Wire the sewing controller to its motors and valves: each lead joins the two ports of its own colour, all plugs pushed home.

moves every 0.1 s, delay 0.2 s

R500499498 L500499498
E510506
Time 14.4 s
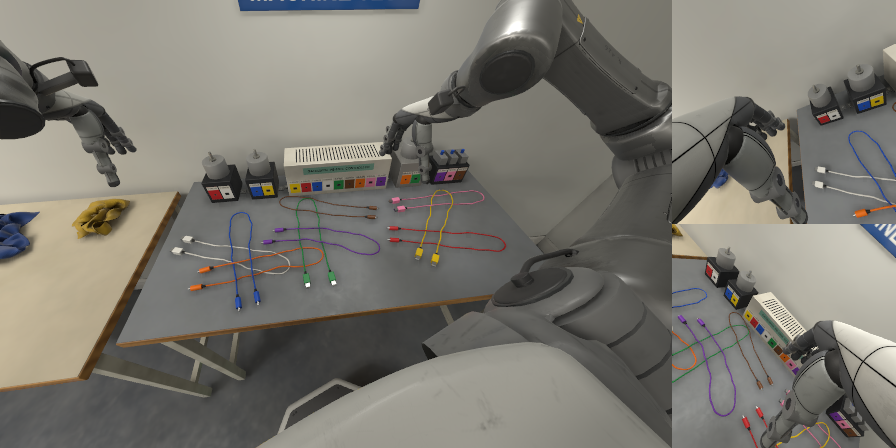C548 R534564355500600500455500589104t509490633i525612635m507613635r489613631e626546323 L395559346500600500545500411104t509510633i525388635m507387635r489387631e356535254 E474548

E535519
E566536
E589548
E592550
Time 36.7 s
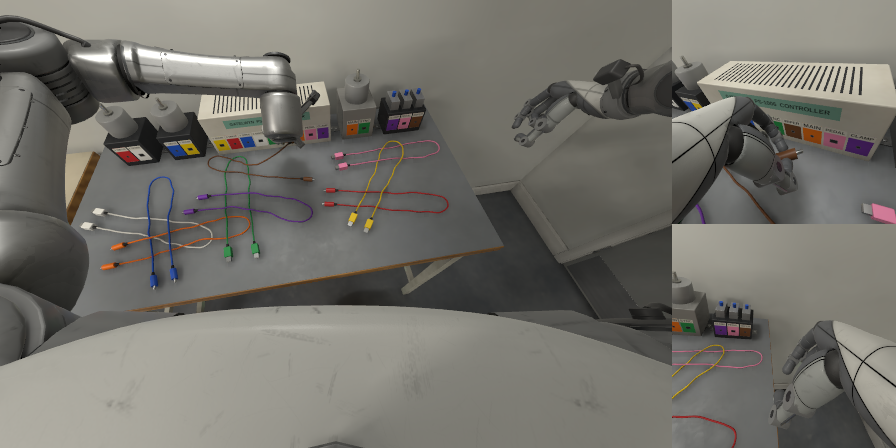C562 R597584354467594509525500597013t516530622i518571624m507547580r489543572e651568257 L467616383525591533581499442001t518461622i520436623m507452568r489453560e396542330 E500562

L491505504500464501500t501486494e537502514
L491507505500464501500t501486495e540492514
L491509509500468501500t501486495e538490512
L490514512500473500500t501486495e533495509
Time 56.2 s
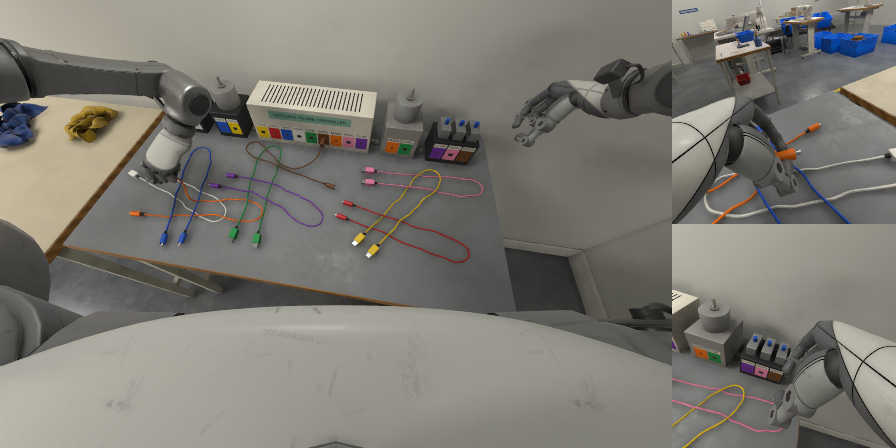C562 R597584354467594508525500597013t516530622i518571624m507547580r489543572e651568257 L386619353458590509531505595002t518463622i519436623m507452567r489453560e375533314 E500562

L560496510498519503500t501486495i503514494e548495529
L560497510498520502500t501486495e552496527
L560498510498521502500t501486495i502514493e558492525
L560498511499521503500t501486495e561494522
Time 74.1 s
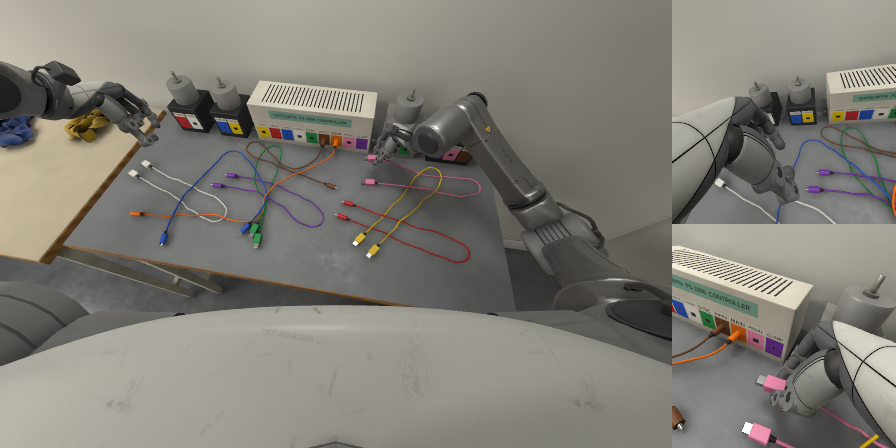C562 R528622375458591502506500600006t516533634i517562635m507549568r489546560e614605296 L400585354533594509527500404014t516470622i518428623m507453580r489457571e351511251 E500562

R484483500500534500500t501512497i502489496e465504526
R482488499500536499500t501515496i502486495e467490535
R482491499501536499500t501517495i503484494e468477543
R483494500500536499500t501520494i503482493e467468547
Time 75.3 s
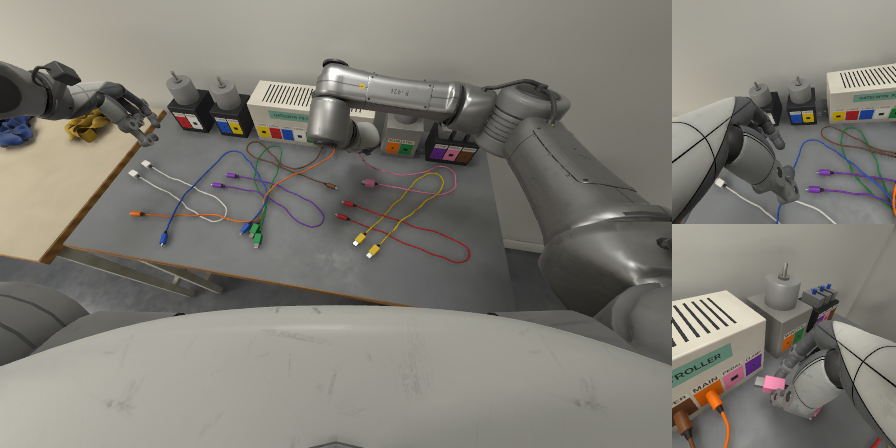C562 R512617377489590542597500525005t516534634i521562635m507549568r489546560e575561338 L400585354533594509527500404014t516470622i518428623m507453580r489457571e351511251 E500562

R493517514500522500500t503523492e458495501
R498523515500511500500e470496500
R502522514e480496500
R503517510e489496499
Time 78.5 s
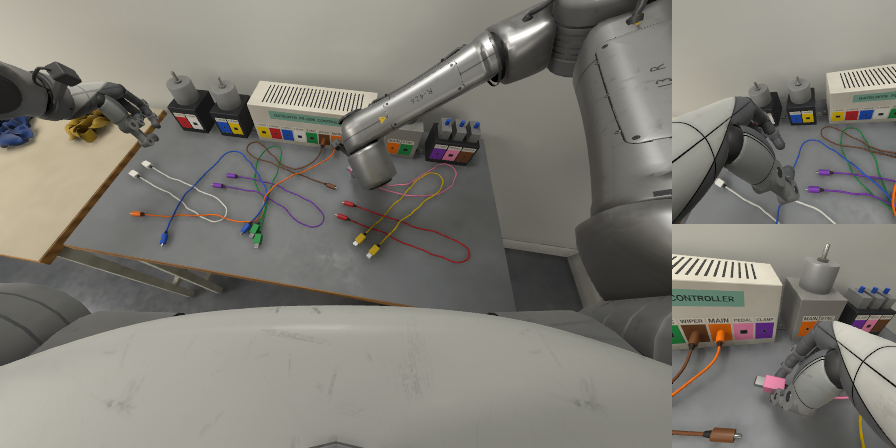C562 R515627363467591526562500578005t516535634i520562635m507549568r489546560e581528338 L400585354533594509527500404014t516470622i518428623m507453580r489457571e351512251 E500562

R504519482t506519494i501481492
R500517490t506513497i501488496
R499511496t505510497i500490496
Rt505510497
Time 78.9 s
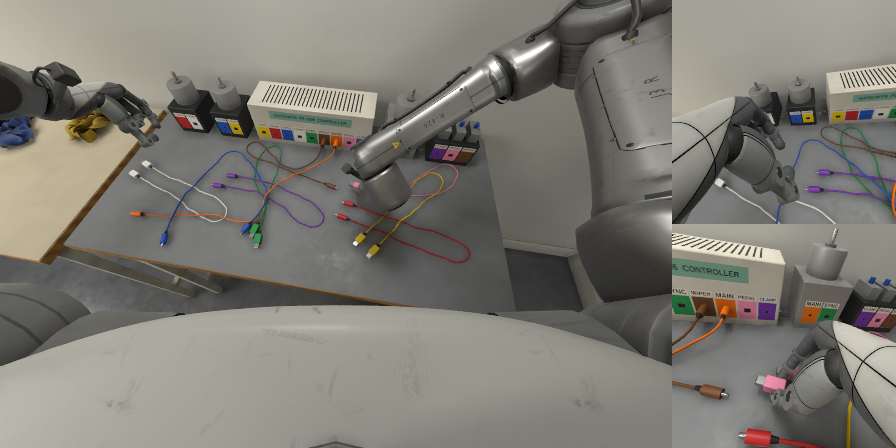C562 R517634355465591522553500585005t516534634i518562635m507549568r489546560e583533338 L400585354533594509527500404014t516470622i518428623m507453580r489457571e351512251 E500562

Rt506511497
Rt506511498
Rt505510498i501490497
R501500500t503505499i501495499
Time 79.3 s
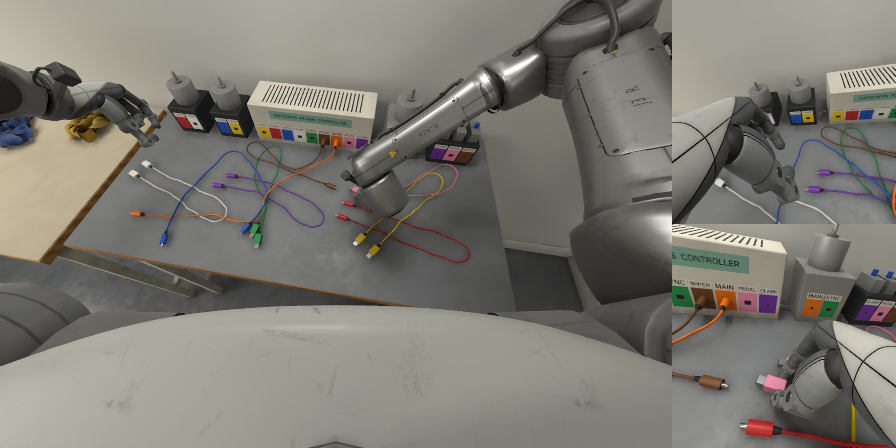C562 R517637354465591522553500585006t516534634i517563635m507549568r489546560e582535338 L400585354533594509527500404014t516470622i518428623m507453580r489457571e351512251 E500562

Rt500500499i500500499
Rt500499500i500500499
Rt500499500i500501500
hold
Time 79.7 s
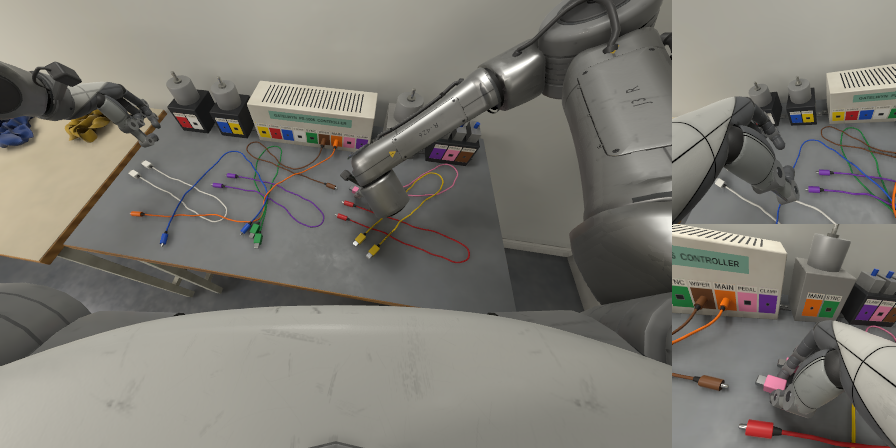C562 R517637354465591522553500585007t516533634i517564635m507549568r489546560e582536338 L400585354533594509527500404014t516470622i518428623m507453580r489457571e351512251 E500562

Rt500499500i500502500
Rt499497500i499503500
hold
Ri500503500m500500502r500499502
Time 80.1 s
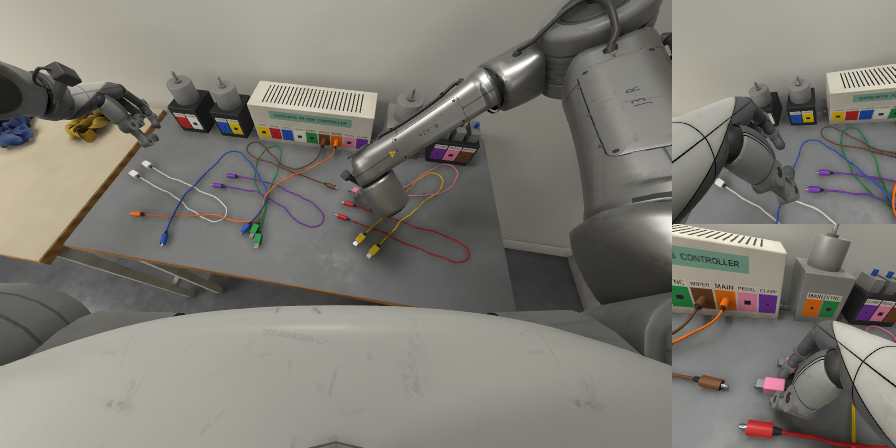C562 R517637354465591522553500585009t515531634i517565635m507549568r489546560e582536338 L400585354533594509527500404014t516470622i518428623m507453580r489457571e351512251 E500562

Rt500500499i500503500r500498505
Rt500501500i500503500m500499507r500498508
Rm500497507r500498507
Rm500499508r500499506
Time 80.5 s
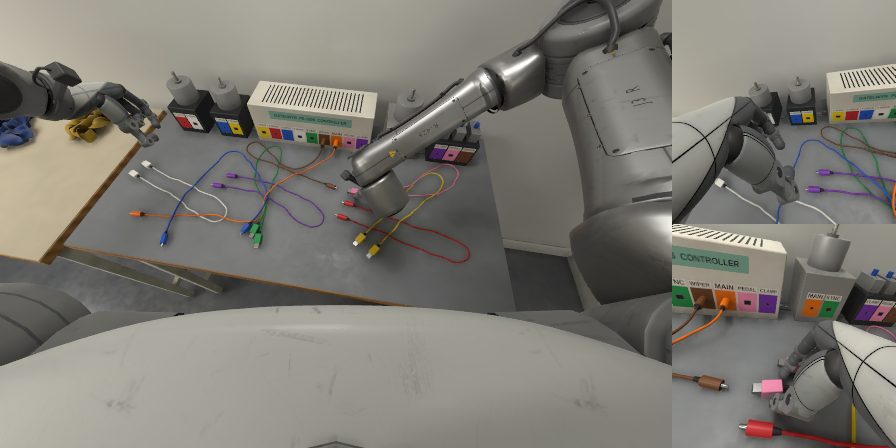C562 R517637354465591522553500585014t515529634i517569635m507549569r489545562e582536338 L400585354533594509527500404014t516470622i518428623m507453580r489457571e351512251 E500562

Rm500501504
Rm500501504r500500502
Rr500500501
hold
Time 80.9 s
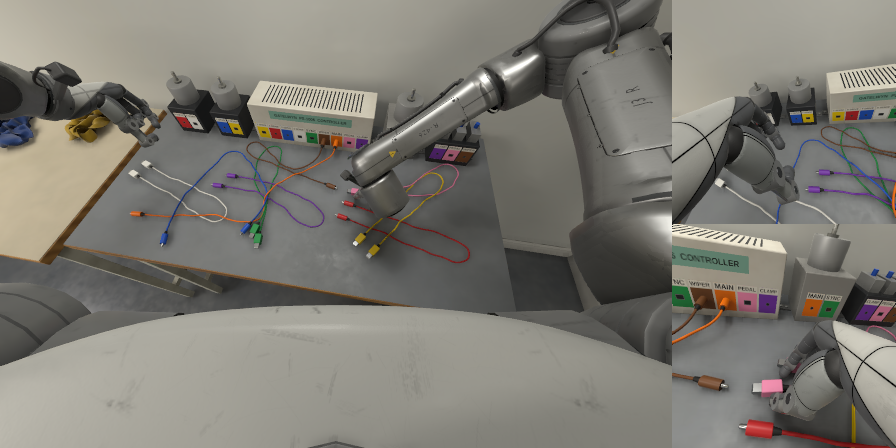C562 R517637354465591522553500585013t515530635i517571635m507547577r489543570e582536338 L400585354533594509527500404014t516470622i518428623m507453580r489457571e351512251 E500562

hold
R503490498
R506475498
R511467494
R517469489
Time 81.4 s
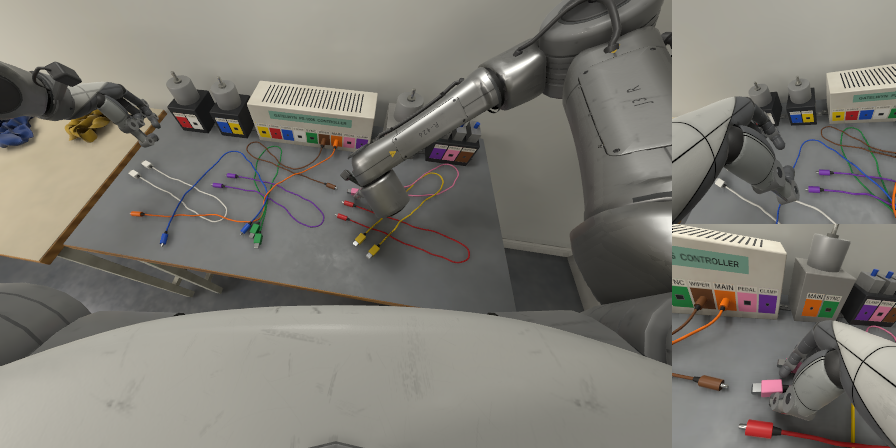C562 R517636354465591522553500585013t515530635i517571635m507547580r489543571e583535338 L400585354533594509527500404014t516470622i518428623m507453580r489457571e351512251 E500562

R519481486
R518494487
R513502490
R507502495
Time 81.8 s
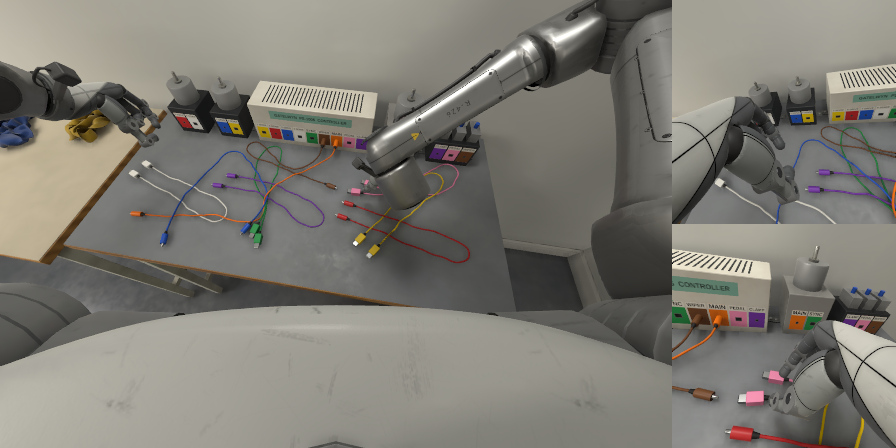C562 R523624350465591522553500585013t515530635i517571635m507547580r489543571e590525335 L400585354533594509527500404014t516470622i518428623m507453580r489457571e351512251 E500562

hold
hold
R499500500500498500500
R492504504500490501500
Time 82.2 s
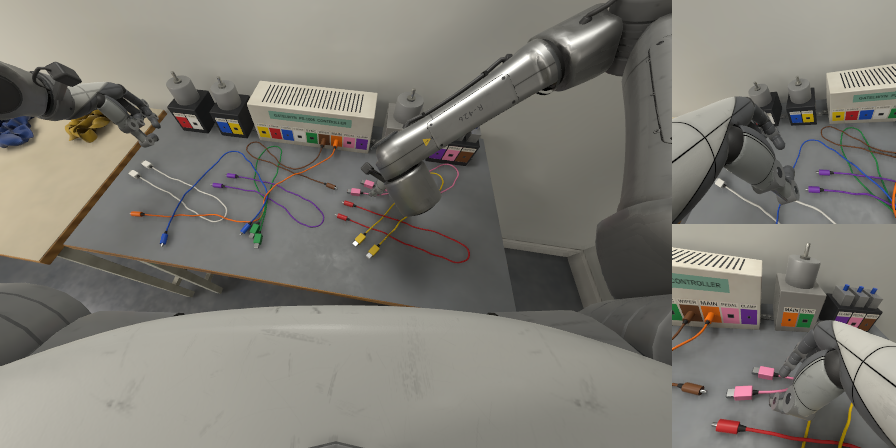C562 R526625348465591522553500585013t515530635i517571635m507547580r489543571e593525334 L400585354533594509527500404014t516470622i518428623m507453580r489457571e351512251 E500562

R485510509500481501500e500497499
R483513511500475500500
R484514510500474500500
R487518508500481500500
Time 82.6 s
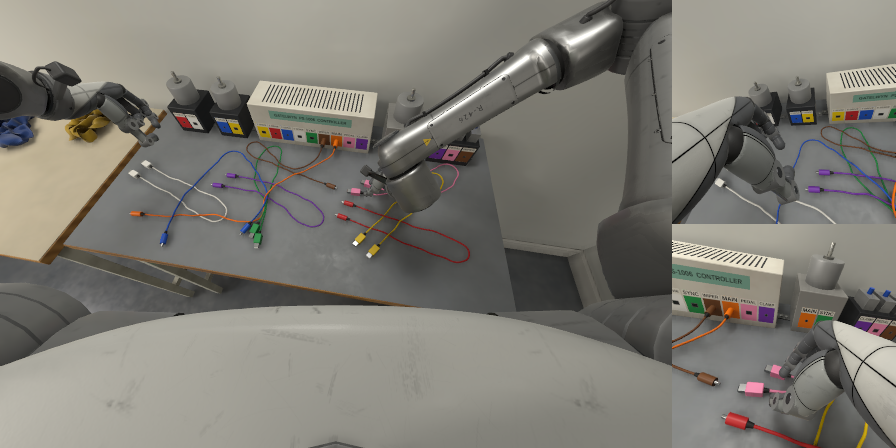C562 R522627350461591515537500593013t515530635i517571635m507547580r489543571e593524334 L400585354533594509527500404014t516470622i518428623m507453580r489457571e351512251 E500562

R490523505500490501500
R494521503
R497516501
R500508500501500500500e495507503
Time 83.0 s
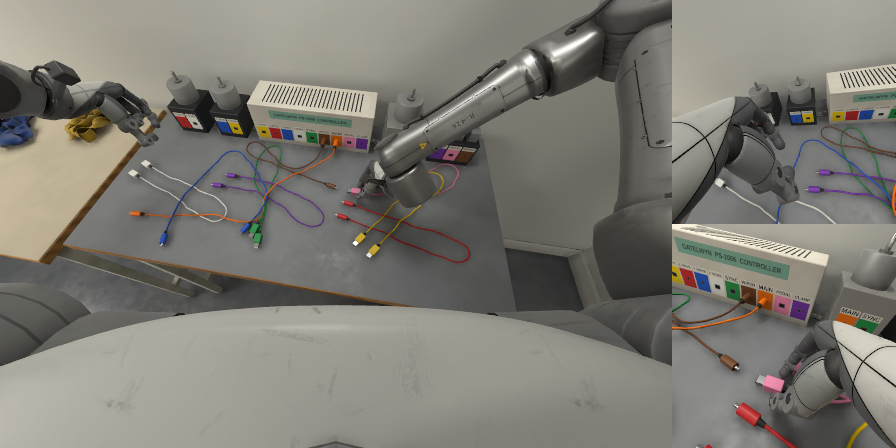C562 R516636353458591506515500599013t515530635i517571635m507547580r489543571e592527334 L400585354533594509527500404014t516470622i518428623m507453580r489457571e351512251 E500562

hold
hold
hold
Rt500501500i500499500
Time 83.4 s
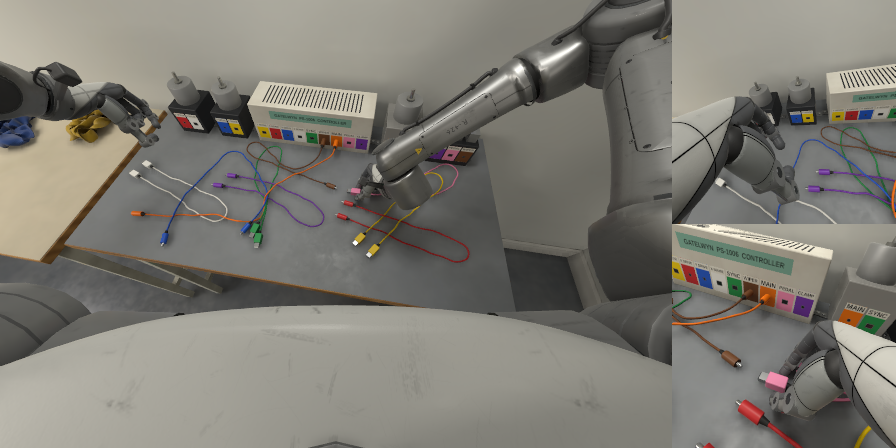C562 R516638354458591506514500599012t515531634i517571635m507547580r489543571e591530336 L400585354533594509527500404014t516470622i518428623m507453580r489457571e351512252 E500562

Rt501504500i500495500
hold
Ri500495500
Rt501504500i501495500
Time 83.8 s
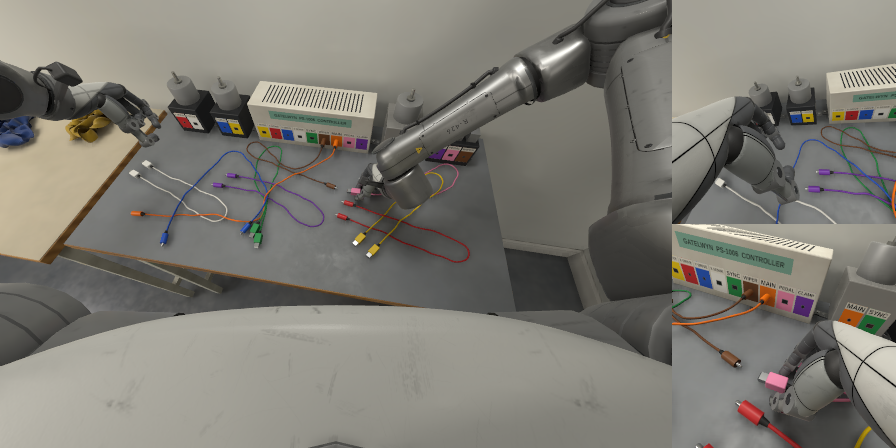C562 R516638354458591505514501599011t515531634i517569636m507547580r489543571e591530336 L400585354533594509527500404014t516470622i518428623m507453580r489457571e351512252 E500562

Rt501504500i501495500
Rt501505500i501495500
Rt500501500i500499500
Rt501509498i501492497m500500499r500500499
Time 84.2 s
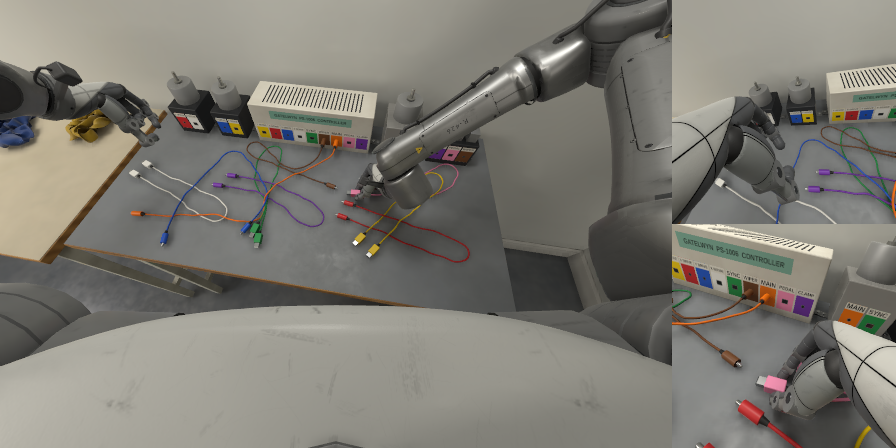C562 R516638354458591505514501599008t515531634i517564636m507547580r489543571e591530336 L400585354533594509527500404014t516470622i518428623m507453580r489457571e351512252 E500562

Rt502518494i503484493m500500497r500500497
Rt503525492i504478490
Rt502524492i503480491m500500497r500500497
Rt502524493m500500497r500500497
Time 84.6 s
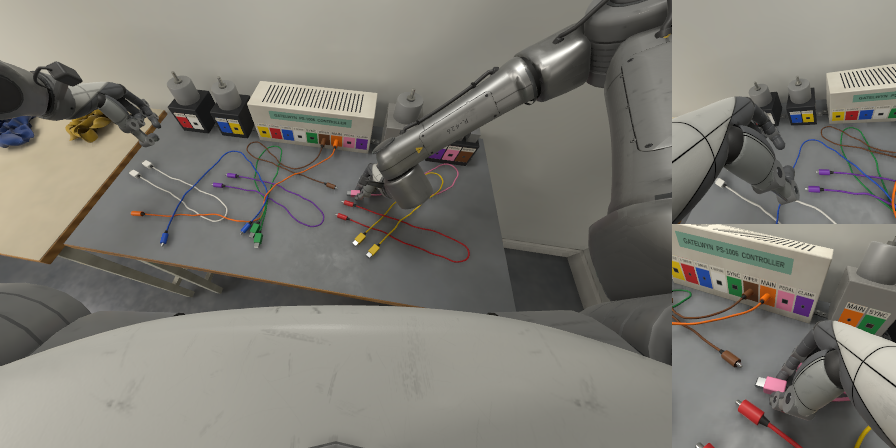C562 R516638354458591505514501599006t515531634i519560635m507547578r489543569e591530336 L400585354533594509527500404014t516470622i518428623m507453580r489457571e351512252 E500562

Rt502524493m500500497r500500497
Rt502524492m500500497r500500497
Rt502524492m500500497r500501497
R501505500t502524492m500500497r500501497
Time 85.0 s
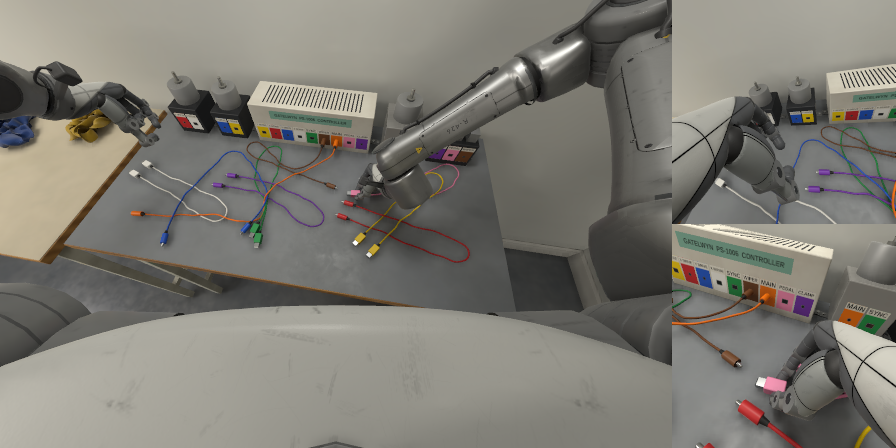C562 R516638354458591505514501599006t515531634i518560634m507547574r489543566e591530336 L400585354533594509527500404014t516470622i518428623m507453580r489457571e351512252 E500562

R501500500t502524492m500500497r500501497
R501492500t502524492m500500497r500501498
R500480500t502523493m500500497
R500470499t501517495i502487495m500501498r500501499
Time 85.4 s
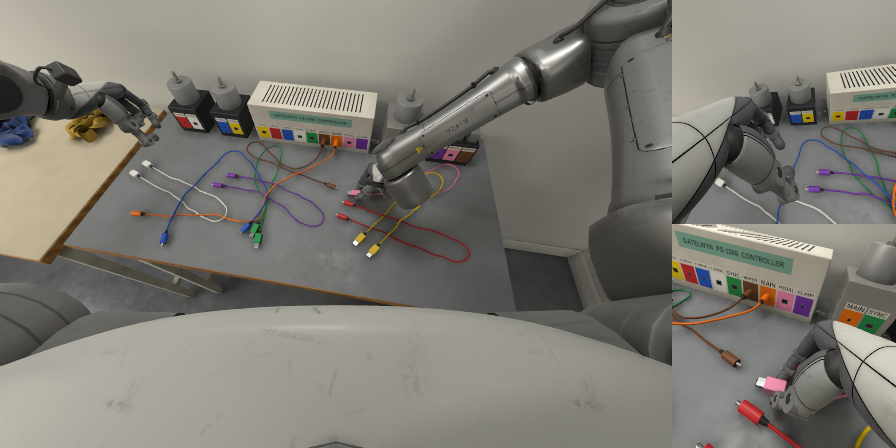C562 R516637354458591505514501599006t515532634i518560634m507547571r489545562e591529335 L400585354533594509527500404014t516470622i518428623m507453580r489457571e351512252 E500562

R501466498t501511498i501493498m500501498r500501499
R501469498t501511498r500501499e500471493
R501481499t501511497
R500493500t501510497i502491496
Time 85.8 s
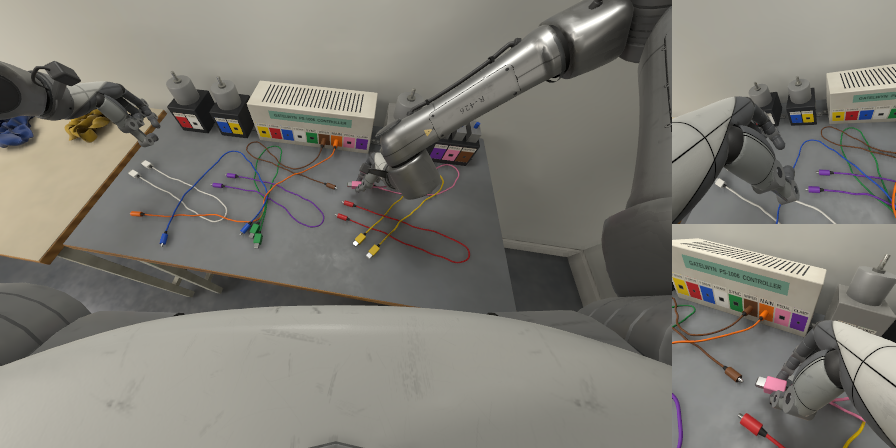C562 R516626354458591507514499599007t515532634i517561635m507548568r489546561e593521333 L400585354533594509527500404014t516470622i518428623m507453580r489457571e351512251 E500562

hold
hold
hold
hold
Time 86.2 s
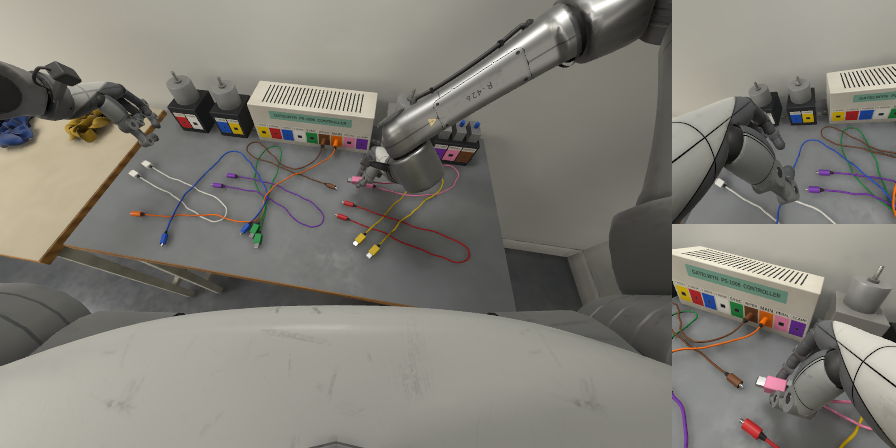C562 R515623354458591506514500599007t516532634i518562635m507548567r489546560e592516332 L400585354533594509527500404014t516470622i518428623m507453580r489457571e351512251 E500562

R501500498
hold
hold
hold
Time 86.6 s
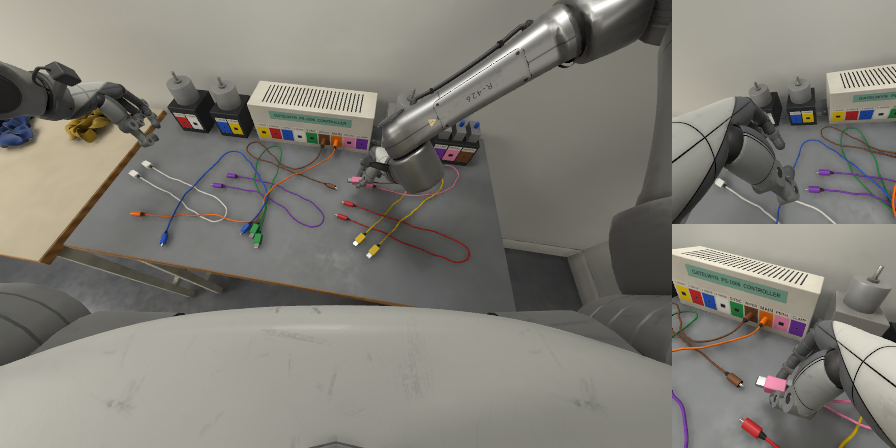C562 R515623353458591506514500599007t516532634i518562635m507548567r489546560e593516332 L400585354533594509527500404014t516470622i518428623m507453580r489457571e351512251 E500562

R491501505500510500500t501513497i501487496
R481502511500520500500t501514496i501486495
R474503515500521500500t502516495i502484494
R471503518500516500500t502520494i504481492
R471503519500508500500t502523492i504478490
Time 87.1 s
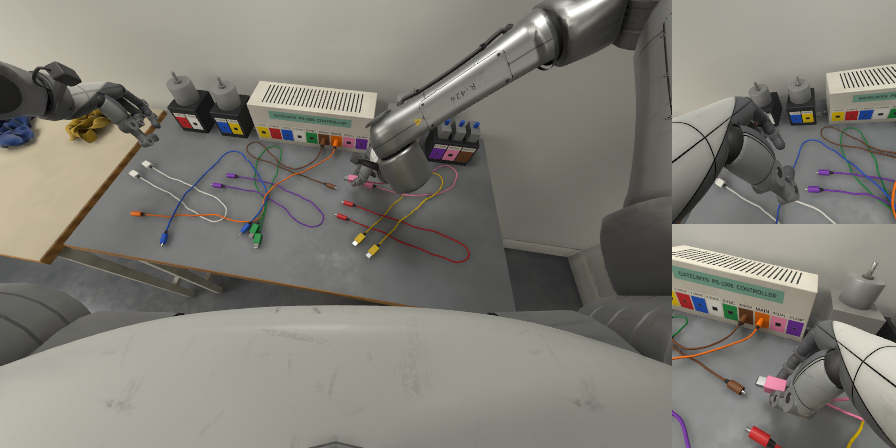C562 R511623356459591512528500596006t516532634i517561635m507548567r489546560e586519335 L400585354533594509527500404014t516470622i518428623m507453580r489457571e350512251 E500562

R471503520t503526491i504474488e469506507
R471502520t503529489i502472486
R470502519t504532487i503469483
R469502519t504532487i504470484
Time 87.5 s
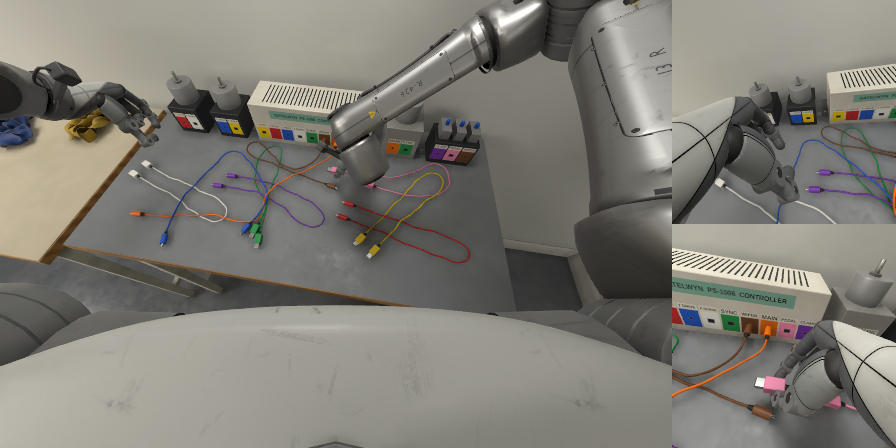C562 R500625364462591517541500591005t516533634i521561635m507548567r489546560e572523339 L400585354533594509527500404014t516470622i518428623m507453580r489457571e351512251 E500562

R469502519t504532487i505470484
R472501517t504532487
R474500515t504532487
R479499511t504532487
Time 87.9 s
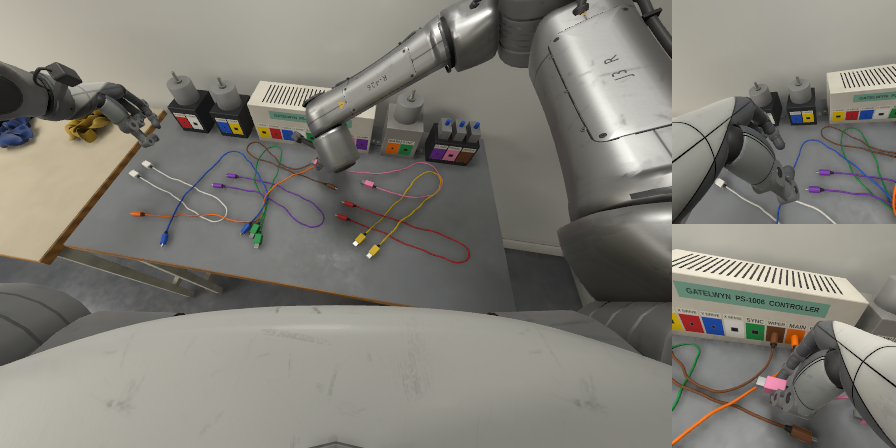C562 R486626373462591517541500591005t516533634i518561635m507548567r489546560e561526340 L400585354533594509527500404014t516470622i518428623m507453580r489457571e351512251 E500562

R484499508t504529489i505473486
R491499504t504527490i505474487
Rt503519494i503482492r499501499
Rt502514496i502486495
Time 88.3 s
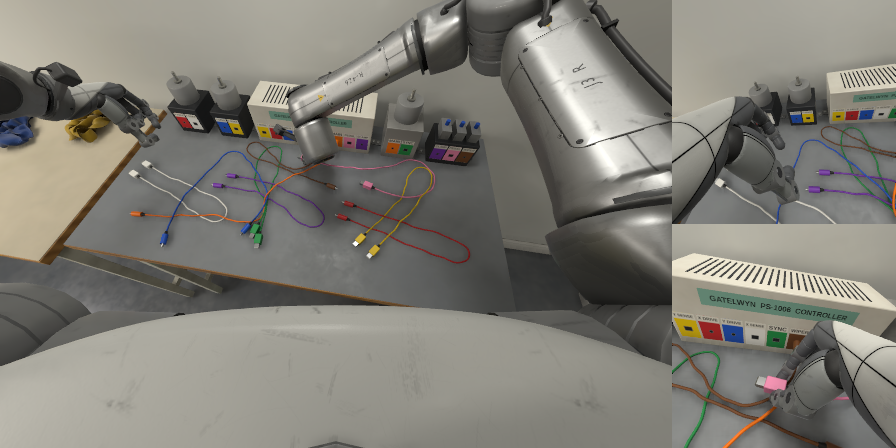C562 R477627378462591517541500591005t516533634i518561635m507548567r489546560e554529341 L400585354533594509527500404014t516470622i518428623m507453580r489457571e351512251 E500562

Rt502514496
R503497498500502500500t502514496
R510488498500510500500
R518478498501520500500
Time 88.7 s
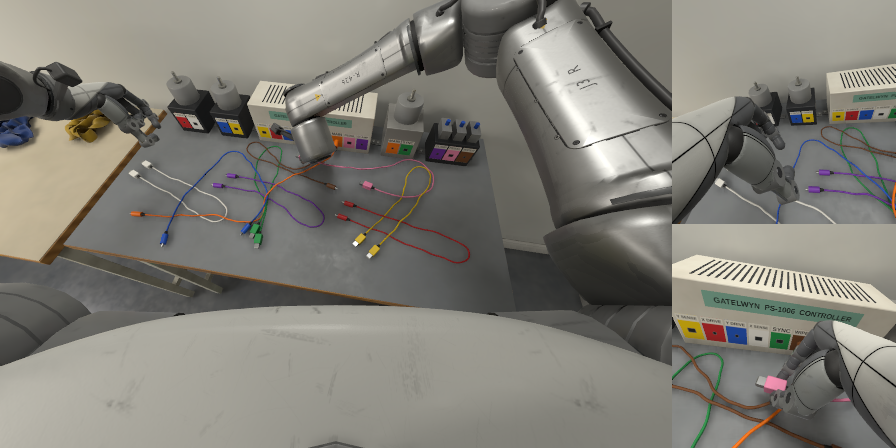C562 R476627379462591517541500591006t516533634i517561635m507548567r488547559e553530341 L400585354533594509527500404014t516470622i518428623m507453580r489457571e351512251 E500562

R525477496500527500500t502516495i503484493r501499501
R529482495500532500500t503519494i504480492
R531488495500534500500t503523493i505477490
R530491496500535500500t503526491i504475488
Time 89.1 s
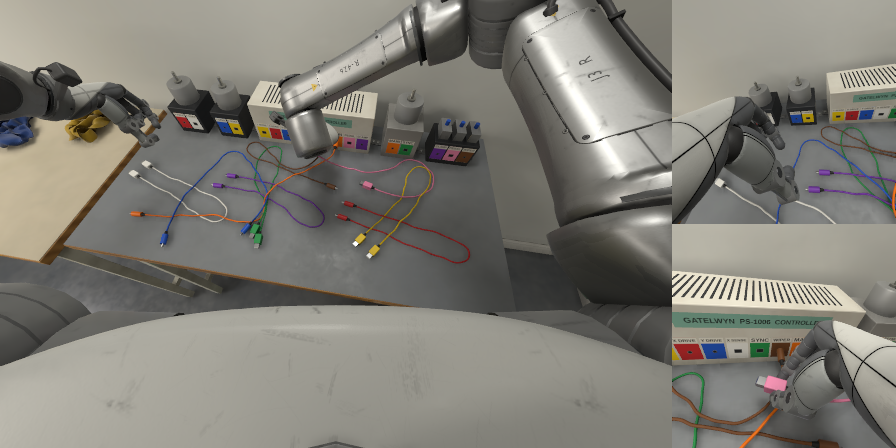C562 R482620378467591526562500579006t516533634i517561635m507548567r489547559e553526340 L400585354533594509527500404014t516470622i518428623m507453580r489457571e351512251 E500562

R529495497500536499500t504529489i505472486
R528498498500536499500t504532487i506470484
R526501499500535500500t504532487
R524504502500535500500t504532487
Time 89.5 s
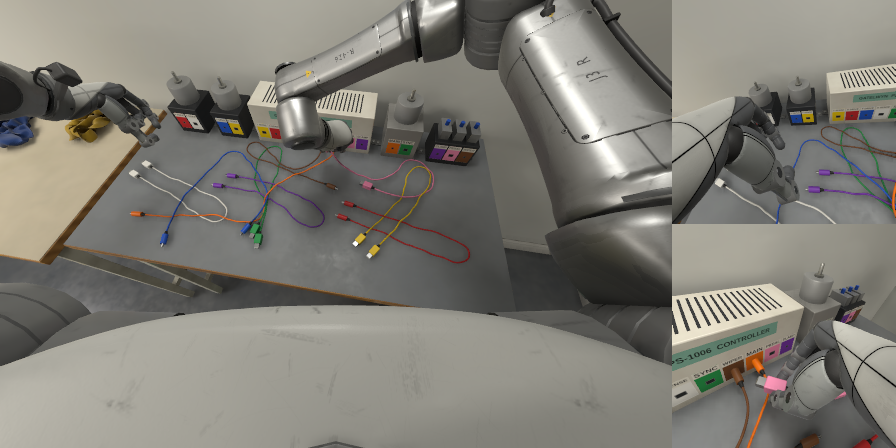C562 R495616378483590539592500540006t516533634i517560635m507548567r489546560e552527340 L400585354533594509527500404014t516470622i518428623m507453580r489457571e351512251 E500562

R521511507500531499500t504532487
R518517512500525499500t504531487i506469483
R512522515500515500500t504531487
R506523515t504531487
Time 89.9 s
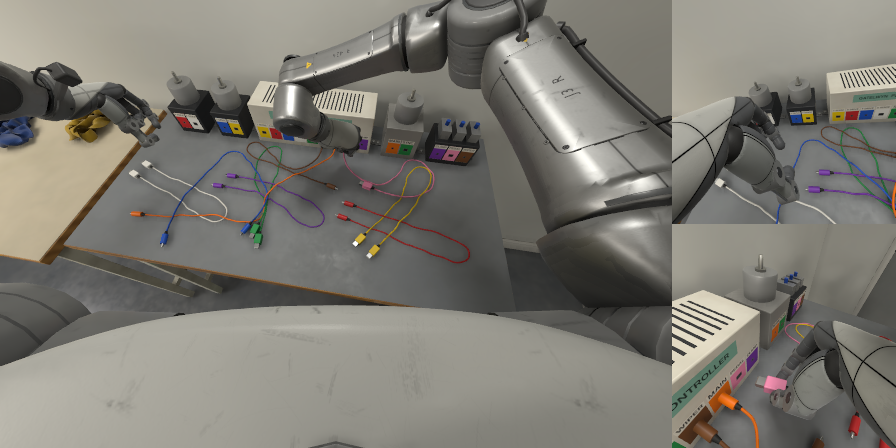C562 R505619379503590543600500492005t516533634i518561635m507548567r489546560e549535341 L400585354533594509527500404014t516470622i518428623m507453580r489457571e351512251 E500562

R503520512t504531487
R501514508t504531487
R501508504t504531487
Rt503524491i505476488
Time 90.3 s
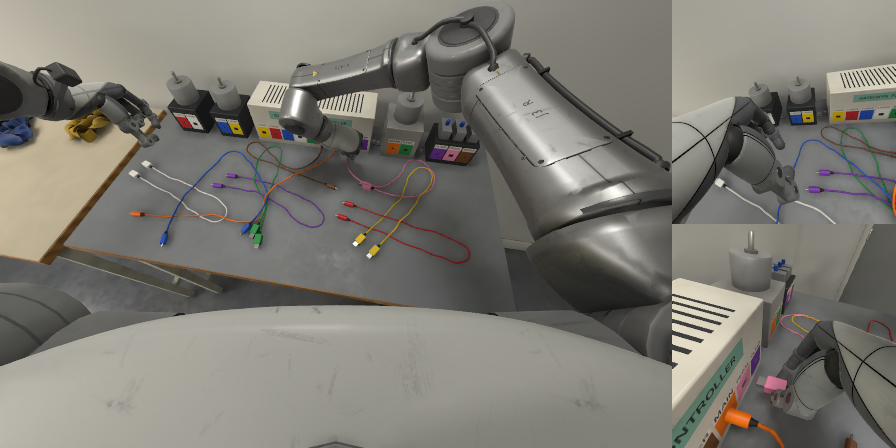C562 R509628386509591541598500479005t516533634i517561635m507548567r489546560e546544341 L400585354533594509527500404014t516470622i518428623m507453580r489457571e351512251 E500562

Rt502516495i503483493m500501499r499501499
Rt501514496i502486494m500501500
Rt502514496
Rt502515496
R501498500501501500500
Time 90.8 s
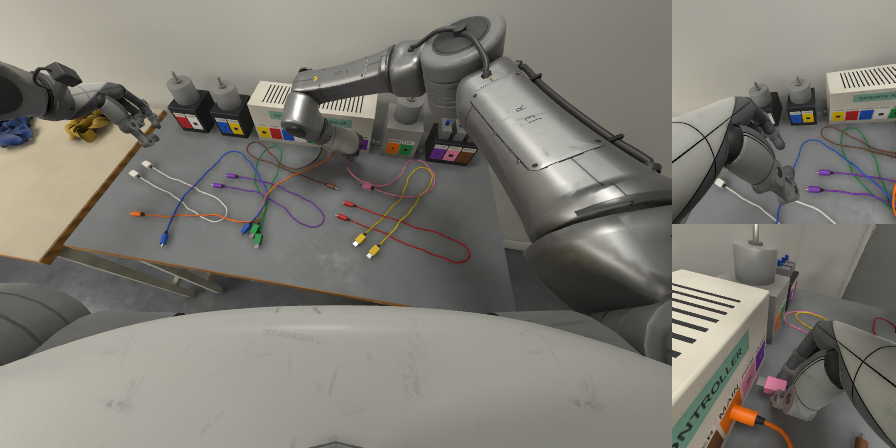C562 R509630387509591542598500479007t516532634i517561635m507549567r489547559e546545341 L400585354533594509527500404014t516470622i518428623m507453580r489457571e351512251 E500562

R500498503501503500500
R500498505501504500500
R501499505
R502499503
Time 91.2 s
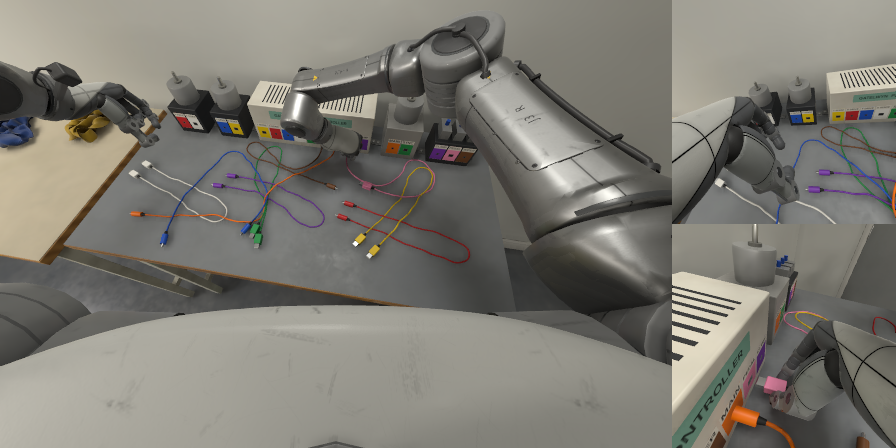C562 R509630388510590542597500478007t515532634i517560634m507549567r488547559e545545341 L400585354533594509527500404014t516470622i518428623m507453580r489457571e351512251 E500562

R501498502
R501498502
R501498501t502515496m500499500r501499501
R502500500
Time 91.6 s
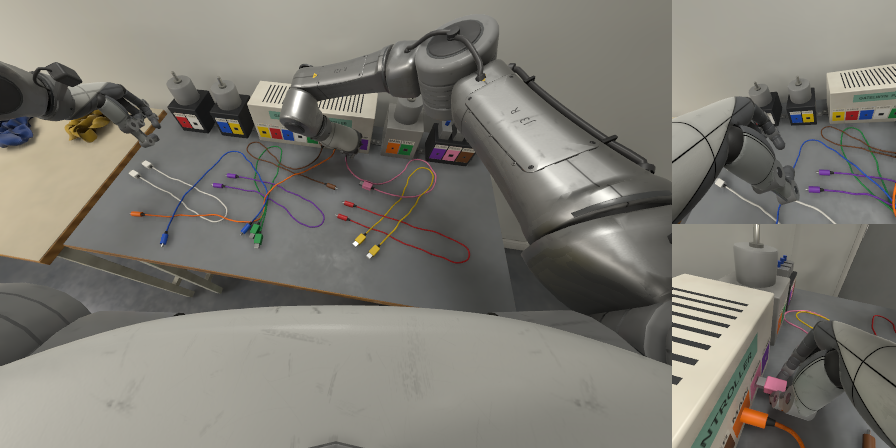C562 R509630390511590542597500476007t515532634i517560634m507549567r488547559e544546340 L400585354533594509527500404014t516470622i518428623m507453580r489457571e351512251 E500562

R503502500t502515496
R503503500t501515496
Rt501515496
R502499500t502517495i503485494
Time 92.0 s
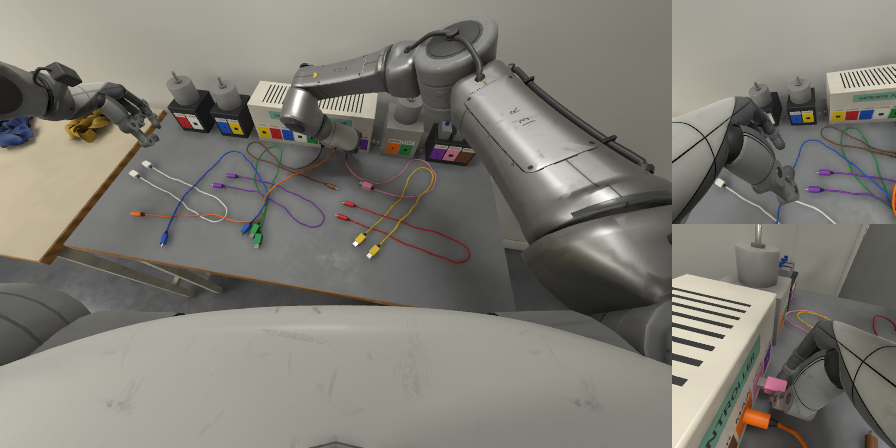C562 R509630390510590542597500476007t515532634i517560634m507549567r489546560e544546340 L400585354533594509527500404014t516470622i518428623m507453580r489457571e351512251 E500562

R501498501t502521494i503481492
R501498501t502524492i504478490
R501498501t503527491i505475489
Rt503530489i505473486
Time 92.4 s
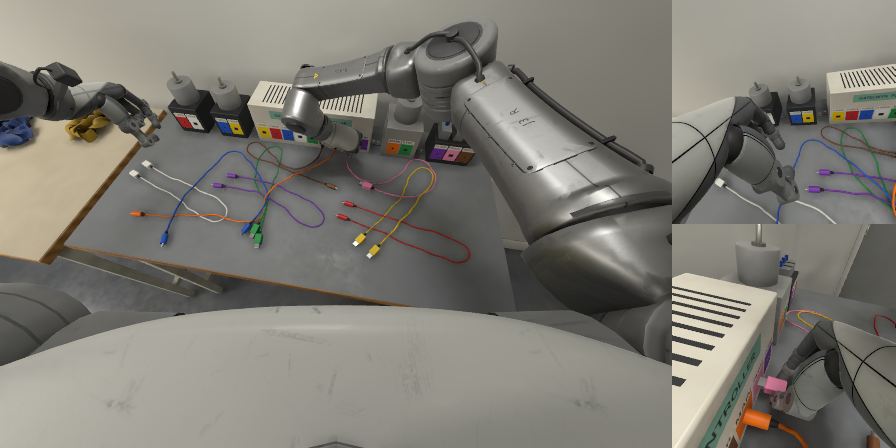C562 R509630391510590542597500476006t515532634i517560634m508549567r489546560e544547340 L400585354533594509527500404014t516470622i518428623m507453580r489457571e351512251 E500562

Rt504533487i506470484
Rt504533487
Rt505542480i508461475
Rt506545477i509460473
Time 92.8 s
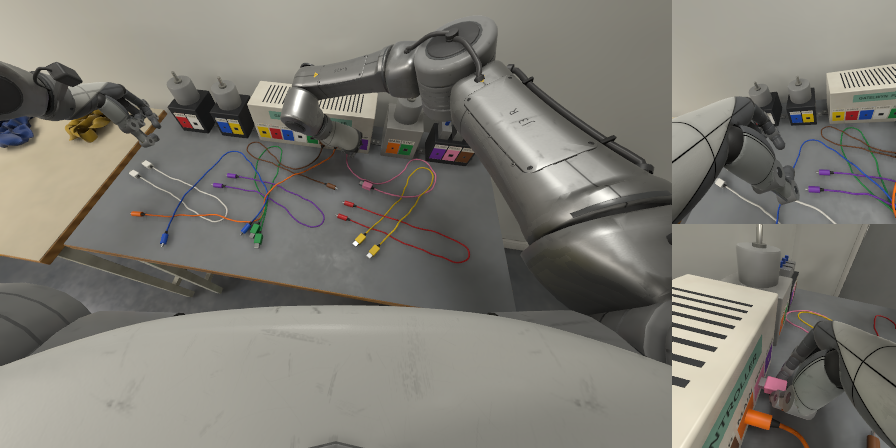C562 R509630391510590542597500476006t516533634i518560635m507548567r489546560e544546341 L400585354533594509527500404014t516470622i518428623m507453580r489457571e351512251 E500562

R502499502t507546477i510458472
R502499504t506546476i510457471
R503499506t506545477
R503499507t506545477
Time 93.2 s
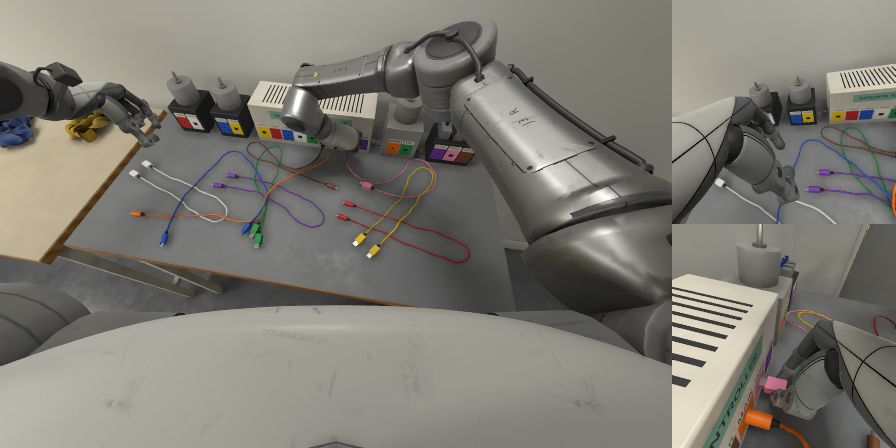C562 R509630391510590542597500476005t516533634i518560635m507548567r489546560e544546341 L400585354533594509527500404014t516470622i518428623m507453580r489457571e351512251 E500562

R504499509t506544477
R504499510t506544477
R504500509t506544477
R504501508t506545476i510457473
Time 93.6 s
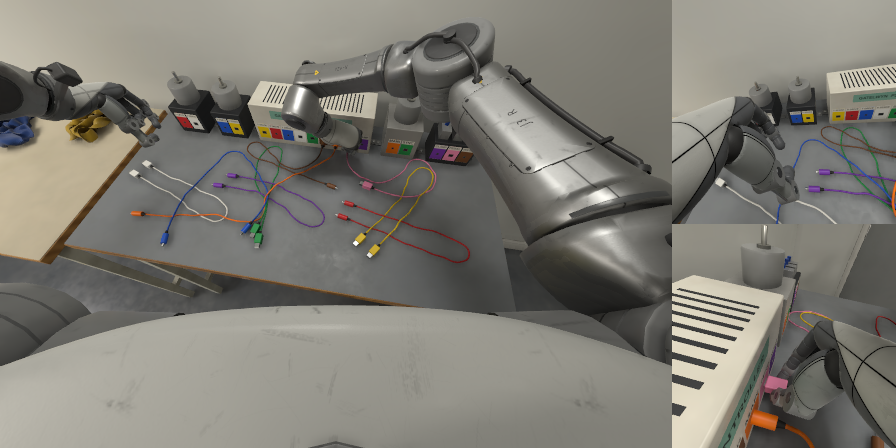C562 R509630394510590542597500476005t516534634i517561635m508548567r489546560e543547341 L400585354533594509527500404014t516470622i518428623m507453580r489457571e351512252 E500562

R505502507t506545476
R506504507t506545476i510457472
R505503505t506545476
R504501502t506545476
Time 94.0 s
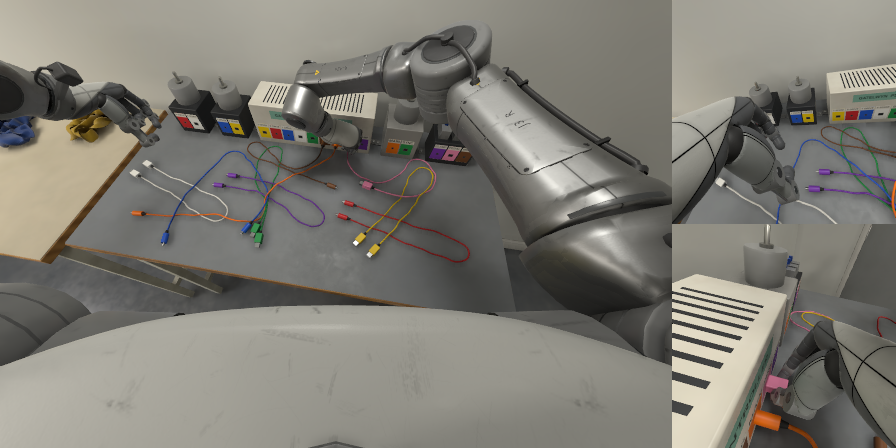C562 R509630395510590542597500476004t516535633i517562635m507548567r489546560e543548341 L400585354533594509527500404014t516470622i518428623m507453580r489457571e351512253 E500562

R503500501t506545476
R502499500t506545476
Rt506545476
R503499500t506545476
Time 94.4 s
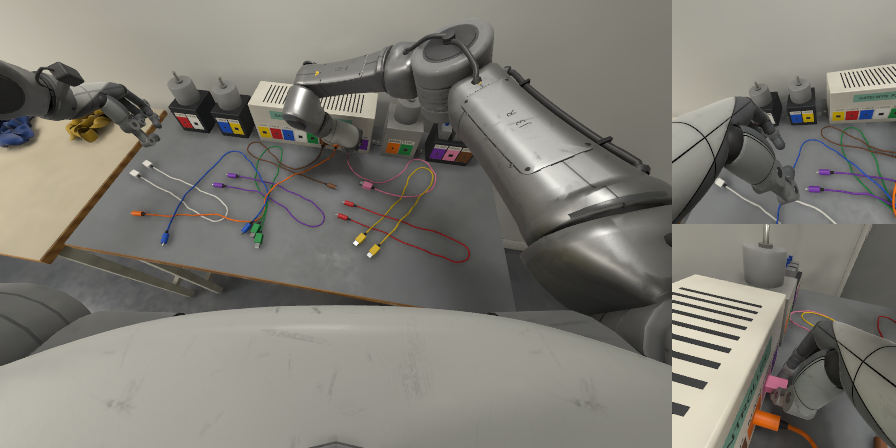C562 R509630394510590542597500476004t516535634i517561635m507548567r489546560e543547341 L400585354533594509527500404014t516470622i518428623m507453580r489457571e351511252 E500562

Rt506545476
Rt506545476
Rt506545476
R502499498t506543478i509460475
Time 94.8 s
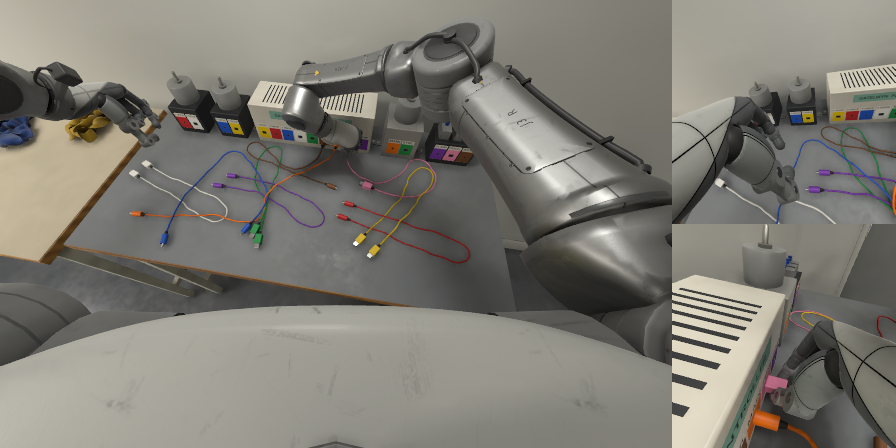C562 R509630393510590542597500476004t516534634i517561635m507548567r489546560e543547340 L400585354533594509527500404014t516470622i518428623m507453580r489457571e351512251 E500562

R501499494t505541480i508461477
R501499490t505539482i508463479
R500499486t505538482i507464480
R499498484t505538483
R499498484t505537483i507465481
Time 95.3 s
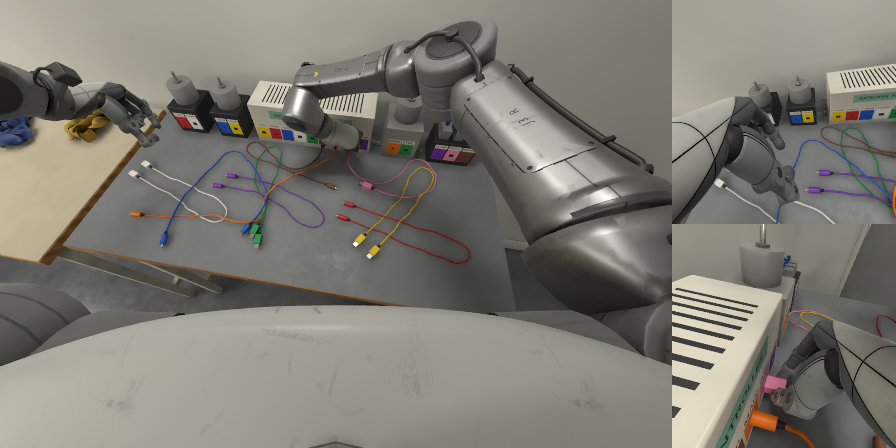C562 R509630391510590543597500476005t516534634i518561635m507548567r489546560e544546340 L400585353533594509527500404014t516470622i518428623m507453580r489457571e351512250 E500562

R499498488t505537484i507465481
R499500490t503530488i505471486r500501500
R499500492t503522493i504479491m499501499r499501499
Rt502517495i503484494
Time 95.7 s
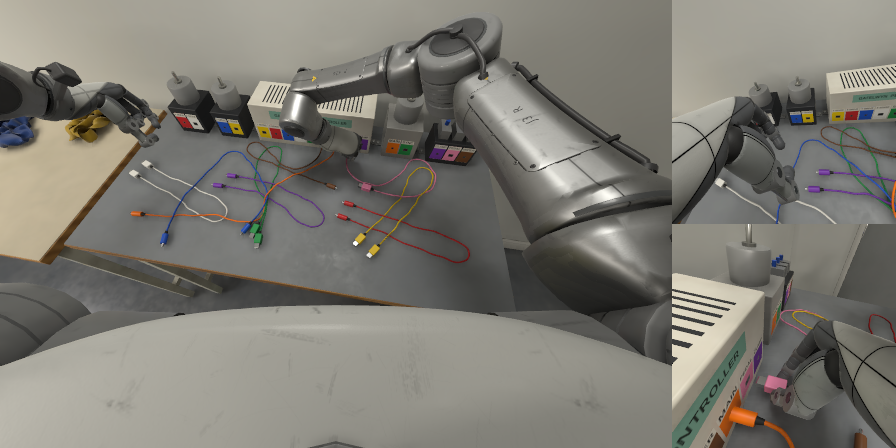C562 R508630386510590543597500476005t516534634i517561635m507548567r489546560e545546341 L400585354533594509527500404014t516470622i518428623m507453580r489457571e351512251 E500562

Rt502517495
Rt502518495m500500501
R501499498
hold
